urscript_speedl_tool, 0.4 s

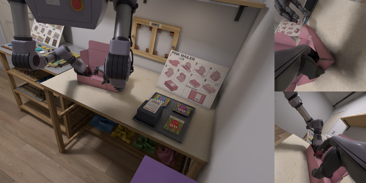R -182 559 928, -40 85 35, -64 -53 56, 62, tips 15 8 124, 24 86 125, 5 85 125, -11 40 65, -27 38 59. L -342 643 1064, -4 91 41, -97 -14 21, 3, tips 13 -36 124, 21 -54 121, 5 -54 120, -12 -43 56, -28 -40 51. Base. Camera 676, 7 56 82, 99 -12 0

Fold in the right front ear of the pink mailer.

speedl(in_tool([-0.009, -0.027, 0.015, 0.01, 0.06, -0.09]), a=5) # right
rq_move(79) # right
set_thumb([0.000, -0.007, 0.000]) # right
set_index([0.000, 0.007, 0.000]) # right
set_middle([0.000, 0.008, 0.000]) # right
set_ring([0.000, 0.000, 0.000]) # right
set_little([0.000, 0.000, 0.000]) # right
speedl(in_tool([0.000, 0.000, 0.000, 0.00, 0.00, 0.00]), a=5) # left
rq_move(255) # left
set_thumb([0.000, 0.000, 0.000]) # left
set_index([0.000, 0.000, 0.000]) # left
set_middle([0.000, 0.000, 0.000]) # left
set_ring([0.000, 0.000, 0.000]) # left
set_little([0.000, 0.000, 0.000]) # left
set_base([0.000, 0.000, 0.000])
